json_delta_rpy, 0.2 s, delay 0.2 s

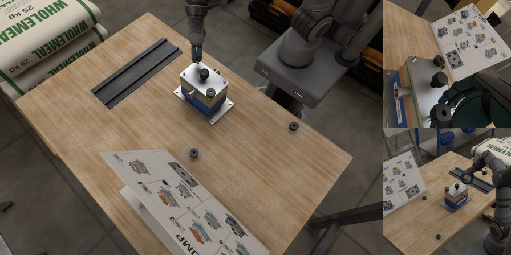R 425 -180 1007, 0 0 -100, 82 57 0, 23, tips 13 20 104, 20 55 105, 5 55 105. Base. Camera 825 200 1603, -30 -32 -90, -70 72 -2

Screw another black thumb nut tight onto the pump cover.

{"arm": {"position": {"x": 1.7, "y": 1.3, "z": -3.3}, "rotation": {"roll": 0.3, "pitch": -0.4, "yaw": 0.0}, "grip": 0.09}}
